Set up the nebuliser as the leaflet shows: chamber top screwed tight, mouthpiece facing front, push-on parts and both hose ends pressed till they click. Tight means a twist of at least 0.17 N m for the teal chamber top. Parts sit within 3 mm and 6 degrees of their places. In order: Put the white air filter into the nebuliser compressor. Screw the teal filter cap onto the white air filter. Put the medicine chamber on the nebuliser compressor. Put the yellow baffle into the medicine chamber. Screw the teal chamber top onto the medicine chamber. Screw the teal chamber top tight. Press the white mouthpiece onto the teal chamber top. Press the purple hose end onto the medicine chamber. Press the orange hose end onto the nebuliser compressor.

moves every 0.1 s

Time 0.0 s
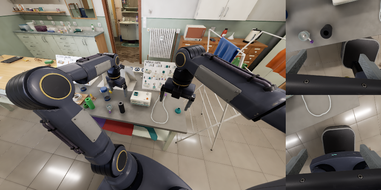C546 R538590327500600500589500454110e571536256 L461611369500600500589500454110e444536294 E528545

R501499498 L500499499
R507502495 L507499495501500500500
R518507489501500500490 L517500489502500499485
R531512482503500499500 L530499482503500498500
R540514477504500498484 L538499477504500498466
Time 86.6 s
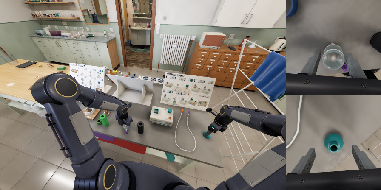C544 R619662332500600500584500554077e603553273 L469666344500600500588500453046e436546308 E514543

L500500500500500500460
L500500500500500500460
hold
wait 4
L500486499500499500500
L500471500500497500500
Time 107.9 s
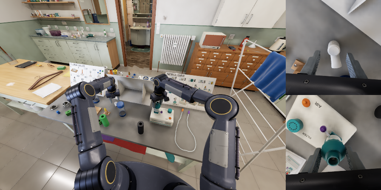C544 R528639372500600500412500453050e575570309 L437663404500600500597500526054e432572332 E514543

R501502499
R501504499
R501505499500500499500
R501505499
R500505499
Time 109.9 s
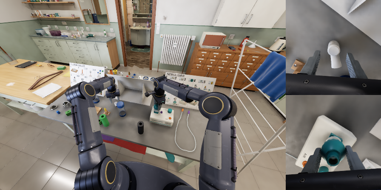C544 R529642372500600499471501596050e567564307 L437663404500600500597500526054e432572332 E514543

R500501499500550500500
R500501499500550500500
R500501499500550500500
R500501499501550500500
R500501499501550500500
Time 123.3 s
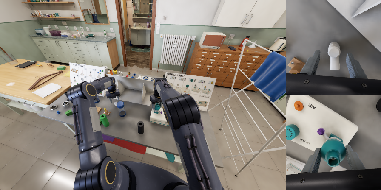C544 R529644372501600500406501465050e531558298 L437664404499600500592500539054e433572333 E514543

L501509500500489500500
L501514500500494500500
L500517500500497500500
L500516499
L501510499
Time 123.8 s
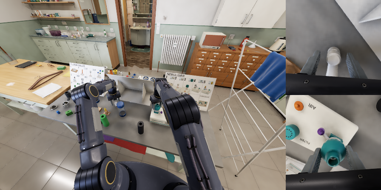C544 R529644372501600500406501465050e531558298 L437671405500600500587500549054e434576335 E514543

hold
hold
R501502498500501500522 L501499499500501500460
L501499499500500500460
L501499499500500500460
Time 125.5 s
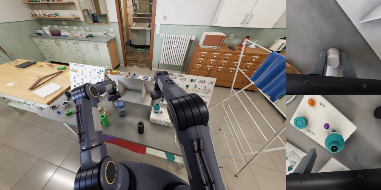C544 R529630372502600503417503444072e534554294 L437672405500600500587500549028e433576335 E514543

R511461501503457496495 L502472499500502500500
R516465501502456495500 L506458498500504500500
R519469501502456495490 L511451495500507500500
R524475502502456494500 L518448492500509500500
R528481502502457493489 L525452490499510500500
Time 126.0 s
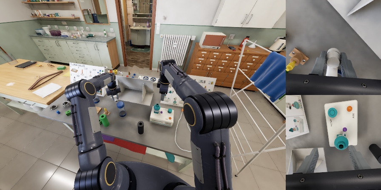C544 R538613373506599510482511402062e544547289 L441651403500600501591500540028e435566329 E514543

R529488503501457493500 L532458488499510500500
R531493503501456492495 L539463485500511500500
R531499503501457491500 L544470483500511500500
R530502502500457490496 L546475482500512500500
R530506503500456490500 L549480481500512500500e512490493
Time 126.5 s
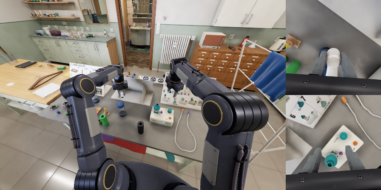C544 R553610376510598518557509418050e555545287 L461634396500600501598500522028e441556322 E514543

R529507503500457489496 L551485480500512500500e512492495
R527510502500458488500 L551489480500512500500
R526512502499457488496 L552491480500513500500
R525514502498457487500 L552493480500512500500
R524515502498458486496 L552494480500512500500
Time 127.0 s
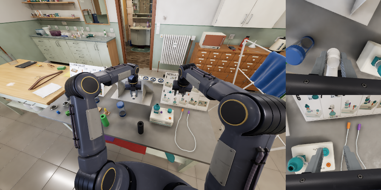C544 R566616378513596525598492482042e565544286 L487628387500600501600500500028e449552320 E514543

R522517502498458486500 L553494479500512500500
R522519502498458485500 L552494480500511499500
R520519502498459485500 L551494481500510499500
R519520501498458484500 L552495480499510500500
R519521501497458483500 L551496480500509500500
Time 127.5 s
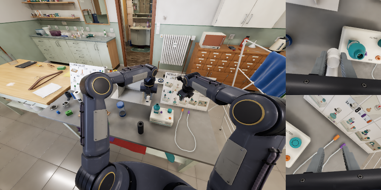C544 R577626379516593533578467553038e573546286 L514626377500600500598500480028e461552321 E514543

R518522502497460482497 L546499482500507500500
R517523502496461482500 L531506487500505499500
R517523502496461481497 L516513493e508508507
R518523502496461481497 L504510497
R518524502496461480500 L500504499500500500500
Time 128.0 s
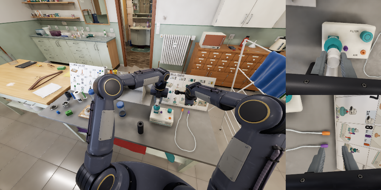C544 R587639381520589540510457590035e581549288 L528629372500600500596500473028e468555323 E514543

R518525501495461480500
R519527501495461479500
R520527502495463478500
R520529502495463478500
R520531502494464478500
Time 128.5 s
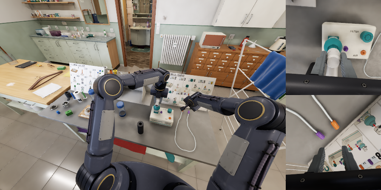C544 R597653383523585547436476573035e587556292 L528629372500600500596500473028e468555323 E514543

R518532501494467479500
R512530500496475483500
R505523500498484489500
R501513500
hold
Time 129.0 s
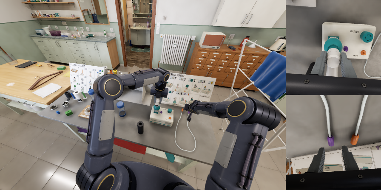C544 R603667383525582551410500543035e587562299 L528629372500600500596500473028e468555323 E514543

R500499499500500500500
hold
hold
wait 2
R499499500 L499499499
L498499499
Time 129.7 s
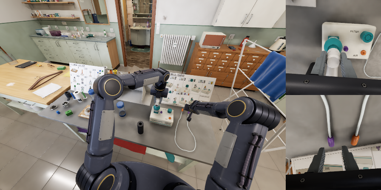C544 R603667383525582551410500543035e588562299 L528629372500600500596500473028e468555323 E514543

R498499500
hold
R499499499
hold
L500501499
L500503499501499500500
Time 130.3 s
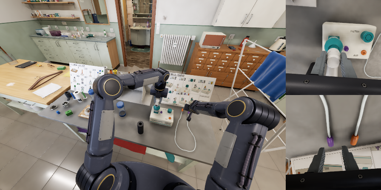C544 R603667383525582551410500543035e587562299 L528629372500600500596500473028e468555323 E514543

L500505499
L499505499
L499505499
L499505499
L499505499
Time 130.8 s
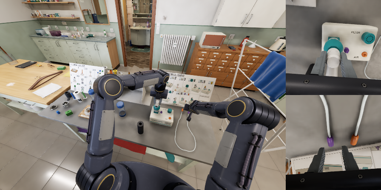C544 R603667383525582551410500543035e587562299 L528632372500600501596500473028e468555323 E514543

L499506499
L499507499
L499507499
L499508499
L499510499
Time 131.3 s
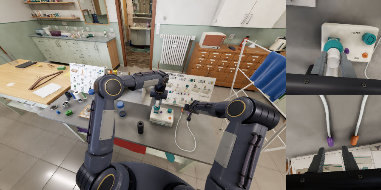C544 R603667384525582551410500543035e588562299 L528633372500600501596500474028e469555324 E514543

L499510499
hold
hold
hold
R502505498501500500500 L499503498499500499500
R504511497 L499501498498500497500
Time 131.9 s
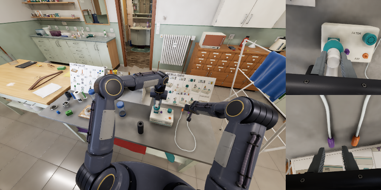C544 R603669383525582552410500543035e587563299 L528634372501600501596499474028e468556324 E514543

R504514498 L499500498
R502512501
R500507501
hold
hold
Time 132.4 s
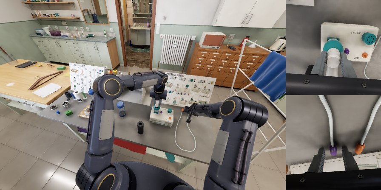C544 R604673383525582552410500543035e585565302 L528634372502600500596498474028e467555324 E514543

R500499499500501500465
hold
hold
hold
hold
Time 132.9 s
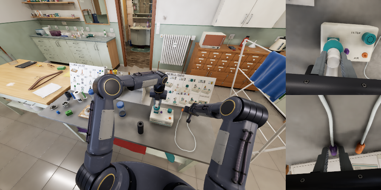C544 R604673383525582552410500544015e585565302 L528634372502600500596498474028e467555324 E514543

hold
hold
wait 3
R499486499
R498472499501501501500
R493459498504506511500
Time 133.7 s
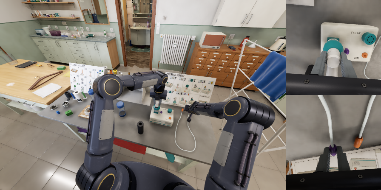C544 R604668383525582552411499545014e587562299 L528634372502600500596498474028e467555324 E514543

R486455496506513522500
R477455494507518529500
R468462493506520533500
R461470491504521535500
R459476490502521536500
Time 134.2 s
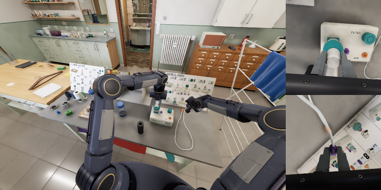C544 R591648381500583556440455567014e599555283 L528634372502600500596498474028e467555324 E514543

R458483489499520535500
R457486489497520536500
R456488488495520537500
R456490488493519536500
R456492488490518535500
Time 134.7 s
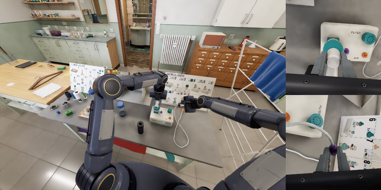C544 R570640375469577556502441581014e605556276 L528634372502600500596498474028e467556324 E514543

R454492487488517536500
R453491486486516536500
R452491486484515534500
R451495485483513532500
R454500486484511527500
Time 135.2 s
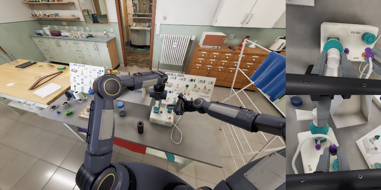C544 R545637368441563551552482583014e611562277 L528634372502600500596498474028e467556324 E514543

R469510490489507518500
R486517495496503508500
R496513498
hold
hold
